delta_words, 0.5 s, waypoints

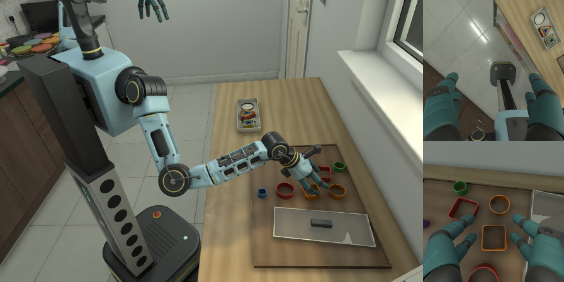R 271 704 669, 64 77 6, 8 0 -100, 62, tips 19 -39 131, 19 39 131, -19 39 131, -19 -38 131. L -282 298 1313, 0 100 0, 73 0 -68, 112, tips 19 66 131, 19 -66 131, -19 -66 131, -19 66 131. Base. Camera 775, -6 60 79, 99 10 0

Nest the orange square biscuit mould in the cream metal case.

R right 1 down 25 near 2 cw 1 close 11t500506499i500491500m500491500r500509499 L right 0 tipaway 0 B500500500
